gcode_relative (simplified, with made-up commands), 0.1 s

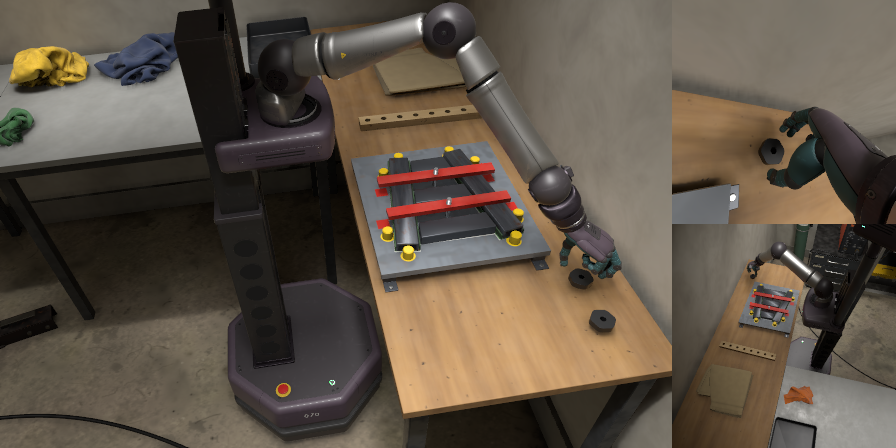R 636 -375 899, -1 0 -100, 86 -51 -1, 62, tips 15 8 124, 24 85 126, 6 85 125, -10 40 66, -21 39 60. Base. Camera 48 -1070 1804, 6 71 -70, 99 -14 -6

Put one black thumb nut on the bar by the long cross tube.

G91 G1 X0.1 Y0.0 Z0.4 A0.0 B0.0 C0.0 S61.7
